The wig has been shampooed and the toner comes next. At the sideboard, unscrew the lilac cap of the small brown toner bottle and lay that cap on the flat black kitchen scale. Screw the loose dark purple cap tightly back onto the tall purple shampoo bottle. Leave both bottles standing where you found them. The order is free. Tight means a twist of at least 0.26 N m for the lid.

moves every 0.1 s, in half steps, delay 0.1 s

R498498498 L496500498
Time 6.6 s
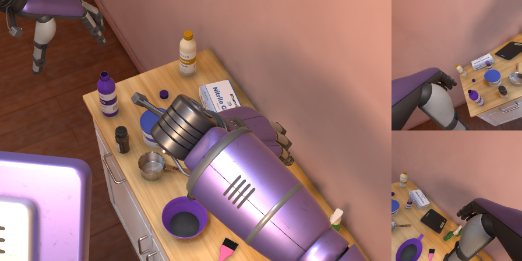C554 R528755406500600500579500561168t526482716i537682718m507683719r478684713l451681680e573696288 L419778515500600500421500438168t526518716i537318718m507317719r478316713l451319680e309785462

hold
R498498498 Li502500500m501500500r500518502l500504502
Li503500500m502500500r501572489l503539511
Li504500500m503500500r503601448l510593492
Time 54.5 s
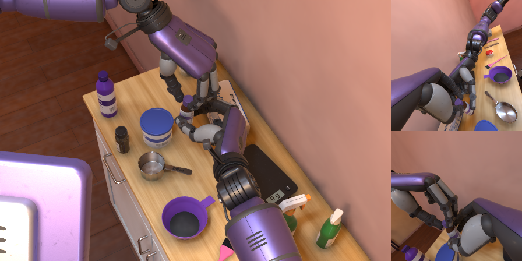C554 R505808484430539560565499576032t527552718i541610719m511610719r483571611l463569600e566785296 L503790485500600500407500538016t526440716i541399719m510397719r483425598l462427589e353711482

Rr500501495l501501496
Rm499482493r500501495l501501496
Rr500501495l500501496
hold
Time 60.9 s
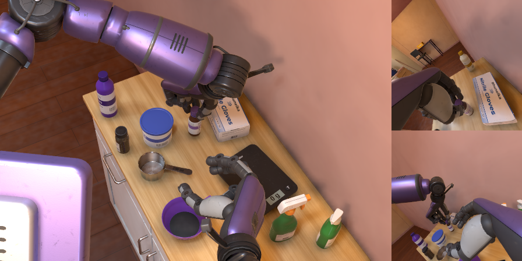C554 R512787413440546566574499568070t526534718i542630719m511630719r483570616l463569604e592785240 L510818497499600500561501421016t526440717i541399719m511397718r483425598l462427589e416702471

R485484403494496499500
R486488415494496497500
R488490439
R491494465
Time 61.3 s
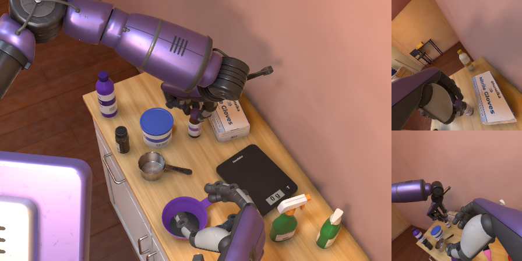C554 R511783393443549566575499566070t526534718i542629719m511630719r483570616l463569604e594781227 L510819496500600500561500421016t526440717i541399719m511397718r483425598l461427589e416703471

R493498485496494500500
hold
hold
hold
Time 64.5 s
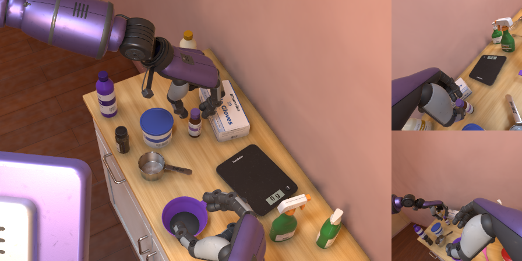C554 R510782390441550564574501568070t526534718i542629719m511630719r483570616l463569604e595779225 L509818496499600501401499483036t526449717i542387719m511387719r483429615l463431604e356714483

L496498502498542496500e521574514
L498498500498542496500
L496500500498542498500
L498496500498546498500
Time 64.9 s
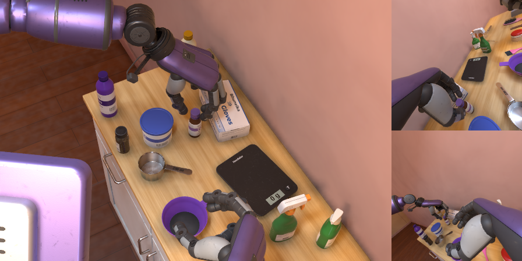C554 R510783390441550564574501568070t526534718i542629719m511630719r483570616l463569604e595779225 L508818497500600501401500517036t526449717i542387719m511387719r483429615l463431604e357725485

L498496500498552500500
R498500498 L500498500498552500500
L502500498498532500500
L500500498498510502500
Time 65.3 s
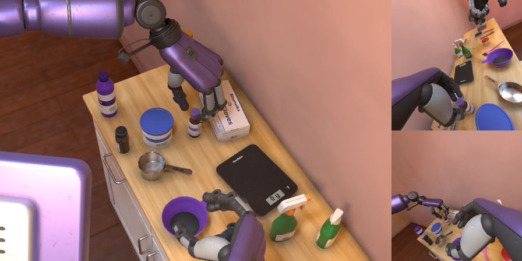C554 R510783390441550564574501568070t526534718i542629719m511630719r483570616l463569604e595779225 L509817497501600500415501552036t526449717i542387719m511387719r483429615l463431604e365731486

hold
hold
hold
hold
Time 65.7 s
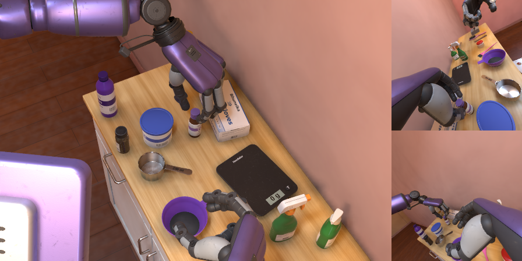C554 R510783390441550564574501568070t526534718i542629719m511630719r483570616l463569604e595779225 L509817497500600500416500554036t526449717i542387719m511387719r483429615l463431604e367731486

Lt500494501i500507500m500508500
L498496498500498500500t500490501i500511500m500512500
Lt500489500i500512500m500513499
L498498500500498500500i500505500m500506500
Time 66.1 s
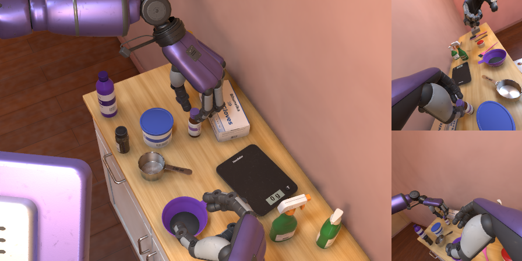C554 R510783390441550564574501568070t526534718i542629719m511630719r483570616l463569604e595779225 L509817497500600500415500553020t526443719i542396720m511397720r483429615l463431604e366731486

L498498498500498500500t501495498i499501499m500502498
L496500498500498500500t501488496i498503498m500504497r500500496l501500497
L496502498502498500500t502483494i498506497m499507496r500500495l501499495
L498500498502494500500t501483495i499508498m499508497r500500495
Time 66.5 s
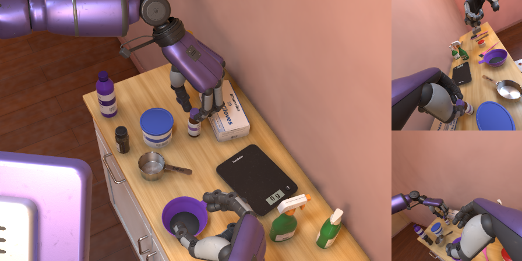C554 R510783390441550564573501568070t526534718i542629719m511630719r483570616l463569604e595779225 L509818497500600500414500551018t527441717i541396719m511397719r483429612l463431601e366731486

L498500498500474500500r500500495l501499496
Re500500498 L498500498500454500500r500499495l501499496e484484497
L496500496500446498500i498508497r499499495l501499496
L496498496502450498500r499499495l500499496
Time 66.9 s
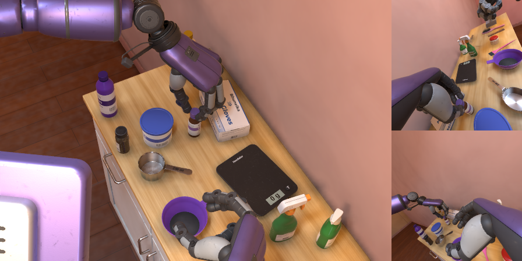C554 R510782390441550564573501568070t526534718i542629719m511630719r483570616l463569604e595779225 L509818497499600499403499524017t526440717i542397719m510397719r483429606l463429595e359727485

L498500496502456498500r499499495l500499496
L498500496502458498500e508474497
L497498494502460500500r500498496l500499497
L497498494502460500500
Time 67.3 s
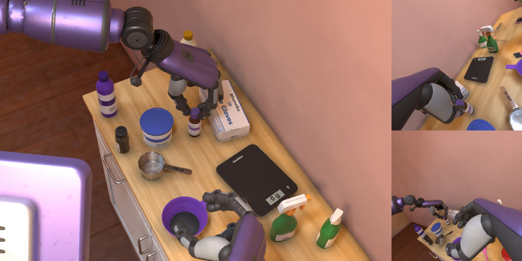C554 R510782390441550564573501568070t526534718i542629719m511630719r483570616l463569604e595779225 L508818497500600500401500490017t526440717i542396719m510397719r483428600l462428591e354721484

L497500494502458500500e526494502
L497500494502458502500t501485496r499497498l500499499e531514505
L499500494500458502500
L500500496500458502500
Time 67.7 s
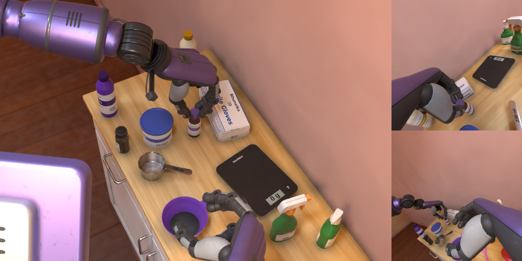C554 R510783390441550564573501568070t526534718i542629719m511630719r483570616l463569604e595779225 L509818496501600499410501457017t526440717i542397719m510397719r482425598l461427589e354721484

L500500496500454502500
L500500496502446504500
L502498496502442504500
L502498496502438504500
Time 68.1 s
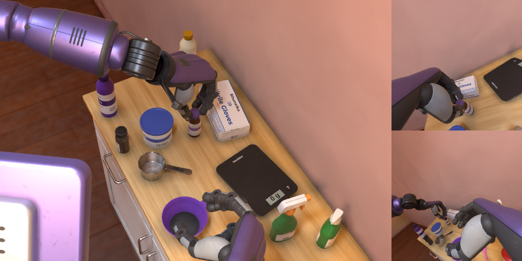C554 R510783390441550564574501568070t526534718i542629719m511630719r483570616l463569604e595779225 L509817496502600500434501424017t526440717i542396719m510397719r482425598l461426589e361720485

L502498496501430506500e624486497
L502500496501420506500
L504500496501410506500e663486481
L504500496499402508500
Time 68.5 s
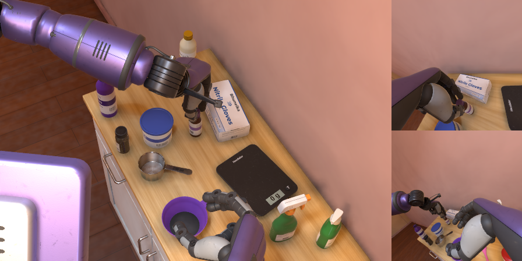C554 R510783390441550564574501568070t526534718i542629719m511630719r483570616l463569604e595779225 L509817496504600500490500400017t526440717i542397719m510397719r482425598l461426589e383717483

L504498498499398510500e681506461
L504500498499398510500
L502500496501404508500e658498445
L499500494499414508500e639480439
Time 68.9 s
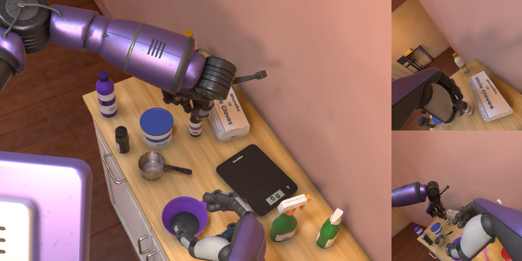C554 R510783390441550564574501568070t526534718i542629719m511630719r483570616l463569604e595779225 L510818496502600500563499423017t526440717i542397719m510398719r482425598l461426589e411716476

L500496496501446506500
L502498498500482504500
L498498498
hold
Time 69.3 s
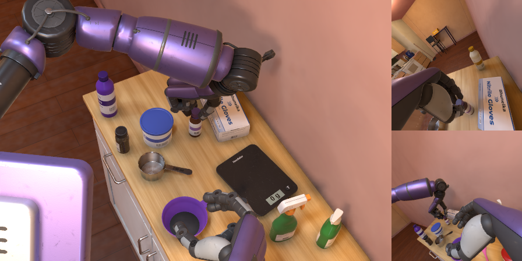C554 R510783391441550564573501568070t526534718i542629719m511630719r483570616l463569604e595779225 L510817496500600500581500441017t526440717i542397719m510397719r482425598l461426589e421714472

Lt499489497i499506498m500506497
hold
Lt499490497i499505499m501505498
hold
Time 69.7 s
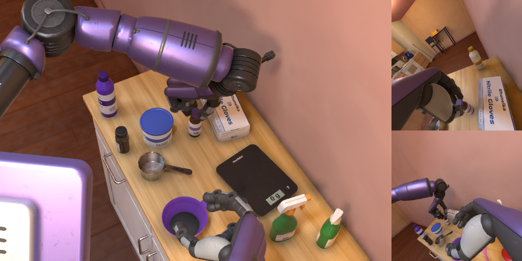C554 R510783390441550564573501568070t526534718i542629719m511630719r483570616l463569604e595779225 L510817496500600500580500440018t525441717i542397719m511397719r482425598l461426589e420714472

hold
hold
L498496498500508500500e517506492
L498496498500536500500e496492500
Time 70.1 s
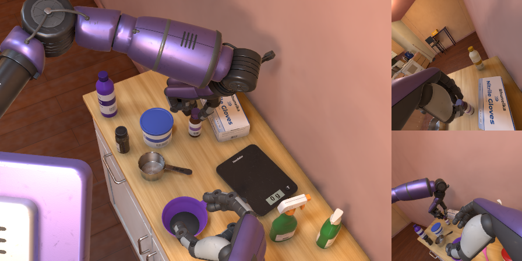C554 R510783390441550564573501568070t526534718i542629719m511630719r483570616l463569604e595779225 L510817496500600500578500438018t525441717i542397719m511397719r482425598l461426589e420713472

L496496498500566500500t501488497i498506498m499507497
L494496497500588498500t501486496i498507497
L494496497500600498500t501484495i498508497m500508496e404490531
L494496497500606498500t501484496m500508497
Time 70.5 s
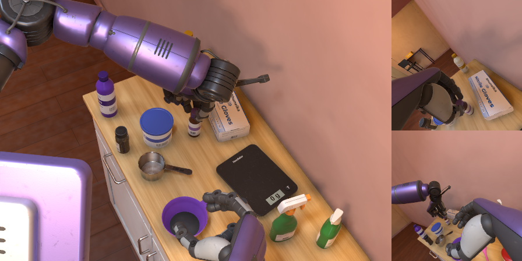C554 R510783390441550564573501568070t526534718i542629719m511630719r483570616l463569604e595779225 L509817496499600500527501404017t525441717i541397719m511397719r482425598l461426589e402708477

L494496497500604498500t501485496e382506529
L494496499498594496500
L494496499497586494500e391530520
L494496499497576492500
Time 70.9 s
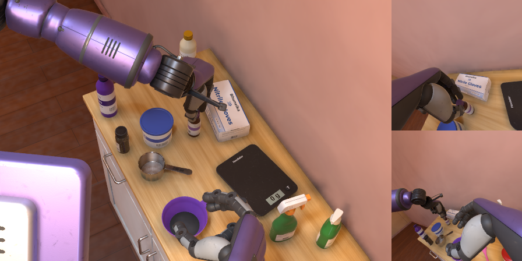C554 R510783390441550564573501568070t526534718i542629719m511630719r483570616l463569604e595779225 L509817496497600501454499411017t526441717i541397719m511397719r482425598l461426589e375709482

L496496498497566492500e430518506
L496496498497558494500
L496496500497556494500e466518503
L496496502497550494500
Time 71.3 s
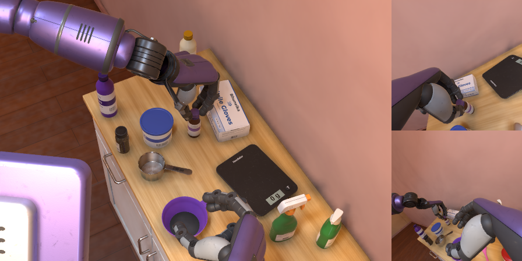C554 R510783390441550564574501568070t526534718i542629719m511630719r483570616l463569604e595779225 L509818496497600500418498443017t526441717i541397719m511397719r482425598l461426589e361711483

L496496502499544494500
L496496500499540494500e498520504
L498496500497540494500
L498496502498540496500e515538509
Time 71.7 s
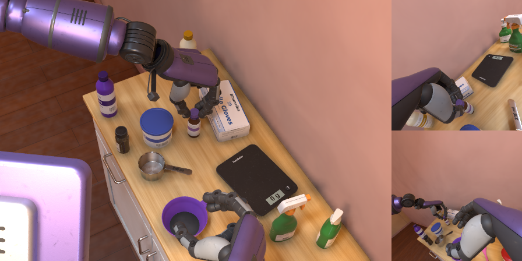C554 R510783390441550564574501568070t526534718i542629719m511630719r483570616l463569604e595779225 L508817496499600501403499474017t526441717i541397719m511397719r482425598l461426589e355714483

L498496502498542496500e515552511
L498496500498542496500e523564512
L498496500498542496500e529566511
L498498500498542498500e541566512
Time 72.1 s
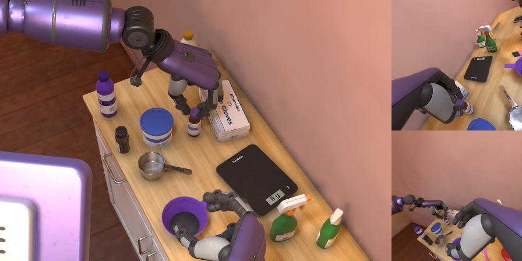C554 R510783390441550564574501568070t526534718i542629719m511630719r483570616l463569604e595779225 L508817497499600501400499508017t526441717i541397719m511397719r482425598l461426589e355726485

L500498502498544498500
L500500500498548500500
L502496498498552500500
L500496496498546500500
